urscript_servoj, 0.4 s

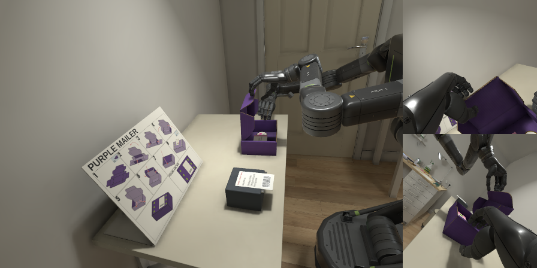R joints 50 40 -48 68 134 -69 -93, 524 -144 877, 10 64 -76, -2 77 64, 56, tips 14 11 125, 21 82 125, 4 82 125, -12 82 121, -27 84 109. L joints 84 20 -78 111 16 -93 78, 548 -3 1057, 53 -1 -84, -84 3 -53, 33, tips 15 -23 124, 21 -72 125, 4 -69 124, -12 -71 122, -27 -73 110. Torso joints 274. Base. Camera 409 942 1382, 37 -81 -45, -93 -34 -14
servoj([0.8800, 0.6908, -0.8384, 1.1828, 2.3353, -1.2055, -1.6165]) # right
rq_move(107) # right
set_thumb([0.014, 0.011, 0.125]) # right
set_index([0.021, 0.082, 0.125]) # right
set_middle([0.004, 0.082, 0.125]) # right
set_ring([-0.012, 0.082, 0.121]) # right
set_little([-0.027, 0.084, 0.109]) # right
servoj([1.4718, 0.3424, -1.3591, 1.9428, 0.2785, -1.6194, 1.3669]) # left
rq_move(168) # left
set_thumb([0.015, -0.023, 0.124]) # left
set_index([0.021, -0.072, 0.125]) # left
set_middle([0.004, -0.069, 0.124]) # left
set_ring([-0.012, -0.071, 0.122]) # left
set_little([-0.027, -0.073, 0.110]) # left
set_torso([0.274])
set_base([0.000, 0.000, 0.0000])

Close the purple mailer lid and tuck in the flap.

servoj([0.8803, 0.6890, -0.8538, 1.1764, 2.3138, -1.1987, -1.6099]) # right
rq_move(146) # right
set_thumb([0.015, 0.011, 0.125]) # right
set_index([0.021, 0.082, 0.126]) # right
set_middle([0.005, 0.067, 0.122]) # right
servoj([1.5979, 0.1893, -1.1625, 1.4775, 0.7836, -1.6408, 1.0565]) # left
rq_move(117) # left
set_thumb([0.015, -0.012, 0.124]) # left
set_index([0.021, -0.082, 0.125]) # left
set_middle([0.004, -0.082, 0.125]) # left
set_ring([-0.012, -0.082, 0.122]) # left
set_little([-0.028, -0.085, 0.110]) # left
